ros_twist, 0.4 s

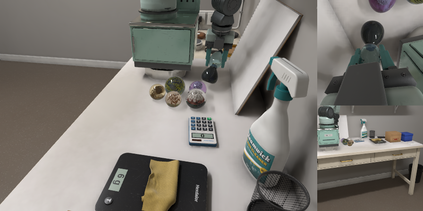R 104 215 99, -12 -4 -99, -4 -100 4, 48. Camera 933 180 425, -82 -19 -54, -22 98 -2

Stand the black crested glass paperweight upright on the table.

twist: {linear: {x: 0.013, y: 0.027, z: 0.134}, angular: {x: -0.10, y: -0.38, z: -0.20}}
gripper: {position: 0.038}
